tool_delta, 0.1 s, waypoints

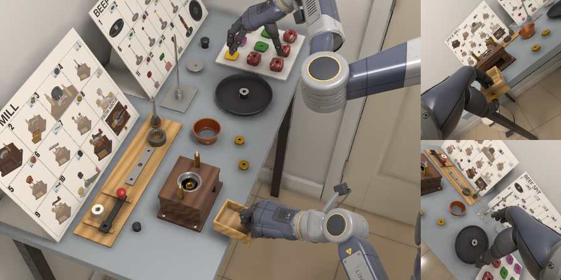R 106 914 1044, 0 100 0, -100 0 4, 96, tips 15 -12 123, 21 106 124, 4 106 125, -13 107 122, -28 104 102. L 102 1068 627, -27 95 15, 84 31 -45, 29, tips 15 -25 124, 23 -70 125, 6 -70 125, -10 -43 56, -22 -41 51. Base. Camera 1127, -1 77 64, 100 1 0

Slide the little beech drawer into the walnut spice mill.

R500500500500500501500t500500500 L523496501500498494485t501487497i499506499m501506498r500500500l500500500 B500500500
